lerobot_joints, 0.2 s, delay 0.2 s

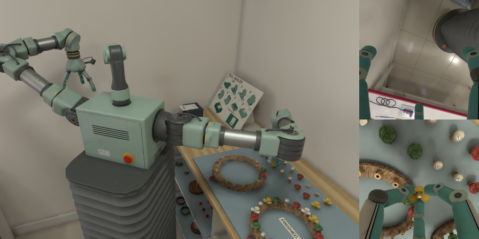R joints 87 90 -97 99 -121 97 -58, 344 -572 906, 0 -1 -100, -79 -61 1, 19, tips 0 -17 146, 16 9 146, -15 9 146. L joints 16 123 9 121 -87 115 -97, 264 398 1198, 0 0 -100, 0 -100 0, 142, tips 0 82 147, 71 -41 147, -71 -41 147. Torso joints 370. Base. Camera -695 -488 1657, 83 30 -48, 34 -94 -1
{"right_j1.pos": 87.4, "right_j2.pos": 90.4, "right_j3.pos": -96.8, "right_j4.pos": 99.1, "right_j5.pos": -121.4, "right_j6.pos": 97.0, "right_j7.pos": -58.5, "right_grip.pos": 13, "right_thumb_x.pos": 0.0, "right_thumb_y.pos": -17.2, "right_thumb_z.pos": 146.2, "right_index_x.pos": 15.7, "right_index_y.pos": 9.1, "right_index_z.pos": 145.8, "right_middle_x.pos": -15.0, "right_middle_y.pos": 8.9, "right_middle_z.pos": 146.1, "left_j1.pos": 16.1, "left_j2.pos": 123.0, "left_j3.pos": 8.8, "left_j4.pos": 121.5, "left_j5.pos": -87.1, "left_j6.pos": 114.9, "left_j7.pos": -97.3, "left_grip.pos": 100, "left_thumb_x.pos": 0.0, "left_thumb_y.pos": 82.0, "left_thumb_z.pos": 146.6, "left_index_x.pos": 71.1, "left_index_y.pos": -41.0, "left_index_z.pos": 146.5, "left_middle_x.pos": -71.1, "left_middle_y.pos": -41.0, "left_middle_z.pos": 146.5, "t1.pos": 369.8, "forward.pos": 0.0, "left.pos": 0.0, "turn_left.pos": 0.0}

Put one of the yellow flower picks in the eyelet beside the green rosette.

{"right_j1.pos": 86.5, "right_j2.pos": 87.2, "right_j3.pos": -95.8, "right_j4.pos": 104.5, "right_j5.pos": -122.3, "right_j6.pos": 97.4, "right_j7.pos": -50.0, "right_grip.pos": 3, "right_thumb_x.pos": 0.0, "right_thumb_y.pos": -13.0, "right_thumb_z.pos": 144.6, "right_index_x.pos": 9.8, "right_index_y.pos": 5.9, "right_index_z.pos": 143.4, "right_middle_x.pos": -9.2, "right_middle_y.pos": 5.6, "right_middle_z.pos": 143.7, "left_j1.pos": 16.2, "left_j2.pos": 123.0, "left_j3.pos": 8.8, "left_j4.pos": 121.5, "left_j5.pos": -87.1, "left_j6.pos": 114.9, "left_j7.pos": -97.3, "left_grip.pos": 100, "left_thumb_x.pos": 0.0, "left_thumb_y.pos": 82.0, "left_thumb_z.pos": 146.6, "left_index_x.pos": 71.1, "left_index_y.pos": -41.0, "left_index_z.pos": 146.5, "left_middle_x.pos": -71.1, "left_middle_y.pos": -41.0, "left_middle_z.pos": 146.5, "t1.pos": 369.8, "forward.pos": -0.1, "left.pos": -0.1, "turn_left.pos": 0.0}
